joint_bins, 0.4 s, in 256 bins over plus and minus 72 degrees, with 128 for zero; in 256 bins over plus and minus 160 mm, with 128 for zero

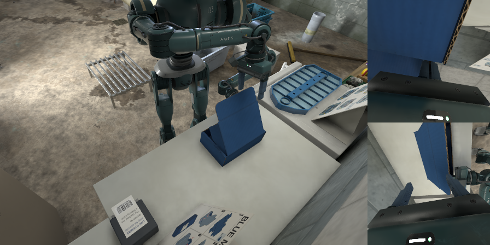R joints 103 3 -88 80 89 -89 -24, 486 71 302, 24 4 -97, -95 -19 -25, 85. L joints 34 38 -86 113 -52 -89 99, 468 159 122, 98 18 -1, -18 98 3, 2. Torso joints 479. Base. Camera 924 -400 802, -58 27 -77, 37 93 4

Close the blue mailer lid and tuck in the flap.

128 126 128 126 128 128 127 197 128 128 128 128 128 128 128 0 128 128 128 128
